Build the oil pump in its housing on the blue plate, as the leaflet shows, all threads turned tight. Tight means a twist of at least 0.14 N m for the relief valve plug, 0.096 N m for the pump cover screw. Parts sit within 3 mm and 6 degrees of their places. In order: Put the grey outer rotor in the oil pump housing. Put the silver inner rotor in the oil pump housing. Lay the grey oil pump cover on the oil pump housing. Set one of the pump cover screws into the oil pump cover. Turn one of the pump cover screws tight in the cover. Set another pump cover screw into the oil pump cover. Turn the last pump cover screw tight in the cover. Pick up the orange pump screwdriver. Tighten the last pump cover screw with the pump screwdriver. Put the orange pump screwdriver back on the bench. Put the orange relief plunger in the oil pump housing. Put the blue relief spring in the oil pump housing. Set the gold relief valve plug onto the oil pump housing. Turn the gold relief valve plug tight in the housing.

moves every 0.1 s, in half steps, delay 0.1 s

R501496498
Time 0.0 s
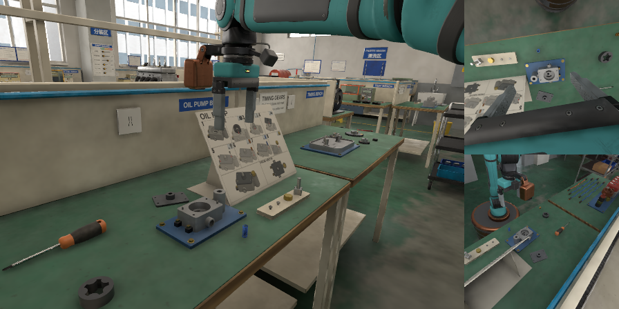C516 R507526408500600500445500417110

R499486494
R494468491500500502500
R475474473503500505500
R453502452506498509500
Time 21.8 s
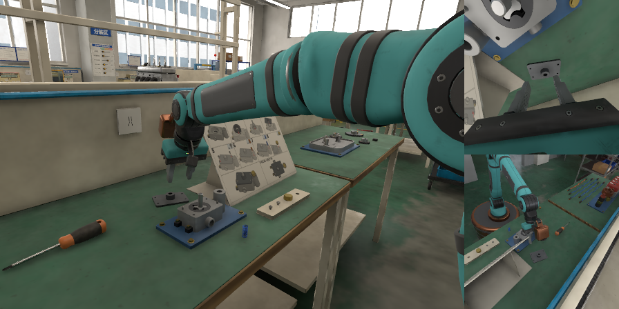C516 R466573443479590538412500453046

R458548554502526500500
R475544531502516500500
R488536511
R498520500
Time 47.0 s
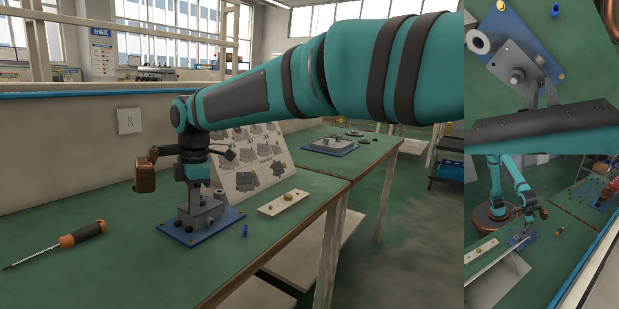C516 R484579405500600500547500412015

R501498498500550500485
R500498498500610500500
R500498498500630500500
R500498498500632500500
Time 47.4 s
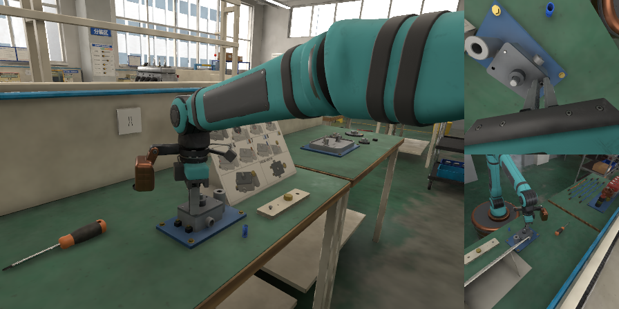C516 R484579405500600500510500401010

R500498498500632502500
R500498498500632502500
R500498498502632501500
R500498498502632500500
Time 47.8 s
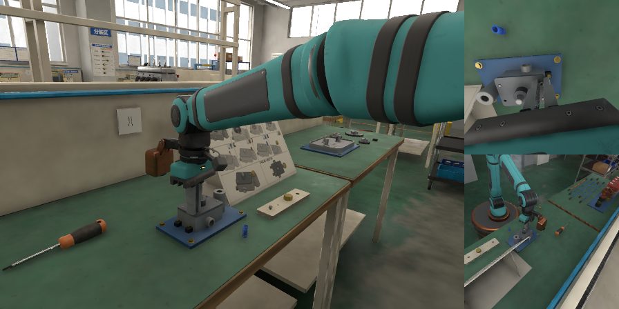C516 R484579405500600500441499419010

R500498498500632500500
R501498498500632500500
R501498498500632500500
R501498498502632500500
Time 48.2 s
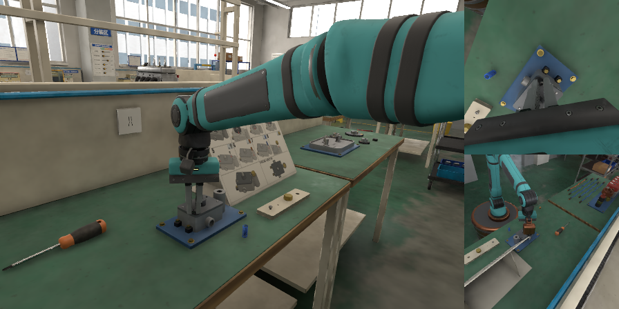C516 R484579405499600500400499501010

R501498498500632500500
R501498498500632498500
R501498498500632498500
R501498498500632498500
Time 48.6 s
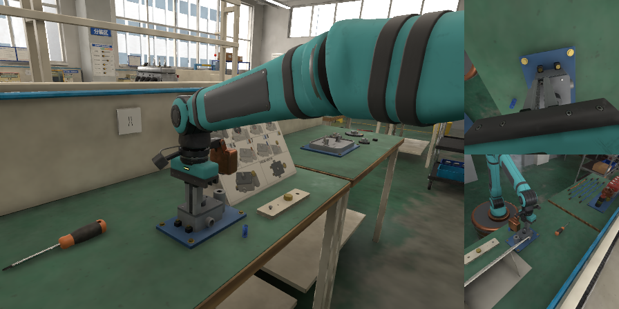C516 R484579405500600500426500567010

R501496498500632500500
R501496498500632500500
R501496498500630500500
R501496498498630500500
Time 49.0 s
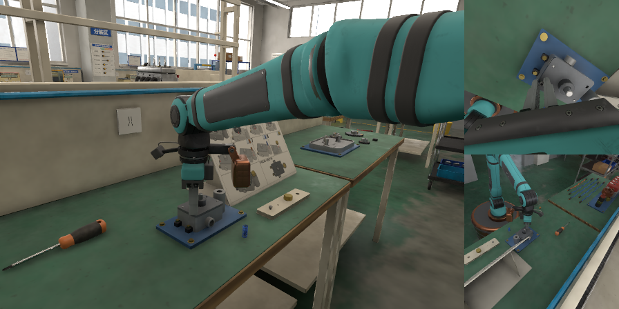C516 R484579405500600501501499600010

R501496498498616500500
R501496498500540500500
R501496498500452500510
R501496498500390500505
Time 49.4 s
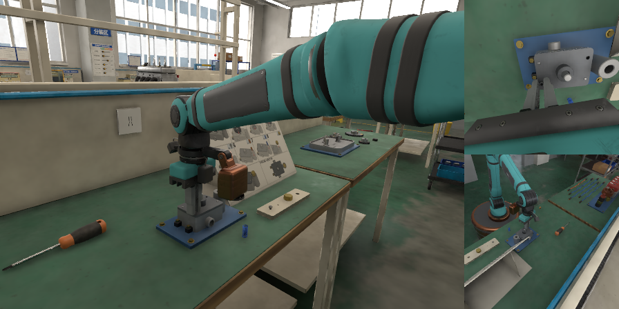C516 R484579405500600500543500590010

R501496498500370500500
R500498498500366500500
R500498498502368500500
R500498498502368500500
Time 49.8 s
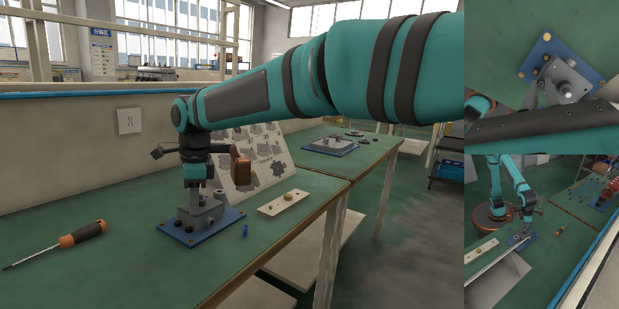C516 R484579405500600500472500596015

R501498496502368500500
R501498498500368500500
R501496498500368500500
R500496498500368500500
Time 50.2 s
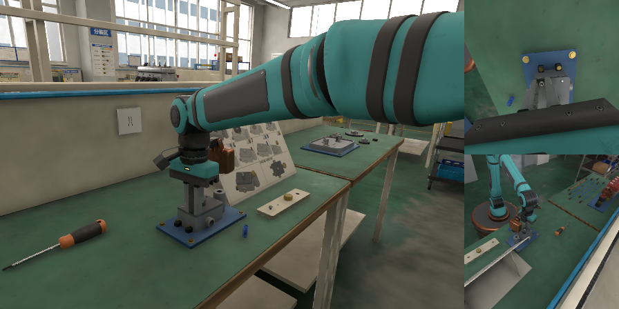C516 R484579405500600500406500534015

R499496496502368500500
R501498498500368502500
R501498498500368502500
R501498498500368500500
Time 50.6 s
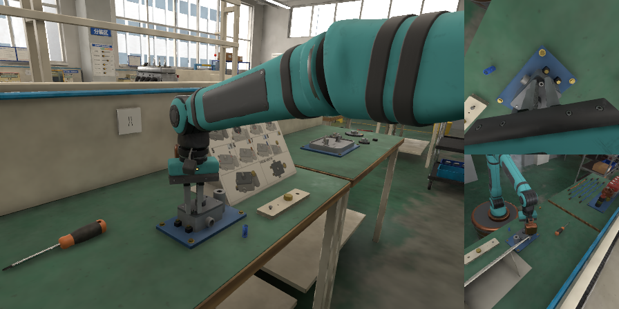C516 R484579405500600500407500462015

R500496498500368500500
R501496498500368500500
R501496498500370500500
R501498498500370500500
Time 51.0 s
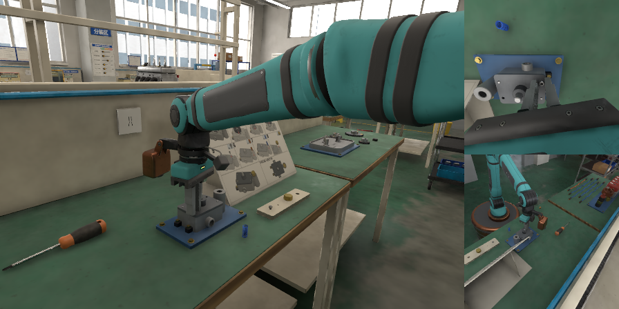C516 R484579405500600500476500403015

R500498498500368500500
R500498498500368500500
R501496498500376500500
R501496498500414500500
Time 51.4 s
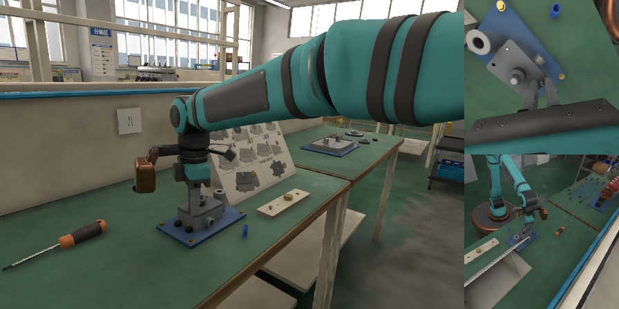C516 R484579405500600500547500412015

hold
R500498498
hold
hold
R501498498500546500485
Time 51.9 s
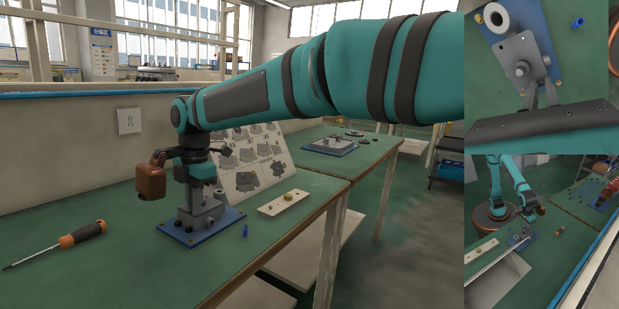C516 R484579405500600500569500428015

R501498498500592500500
R500498498500626500500
R500496498500632500500
R500496498500632502500
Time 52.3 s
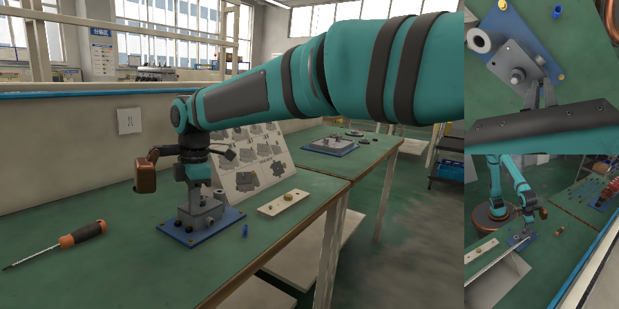C516 R484579405500600500531500405010

R500496498500632502500
R500496498502632500500
R500496498502632500500
R500496498502632500500
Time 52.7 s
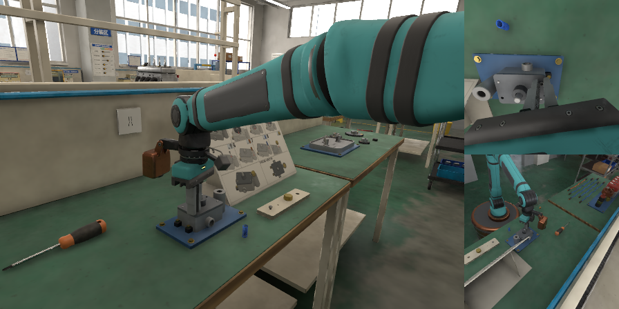C516 R484579405500600499441500419010

R500496498502632500500
R500496498500632500500
R500496498500632500500
R500496498502632500500
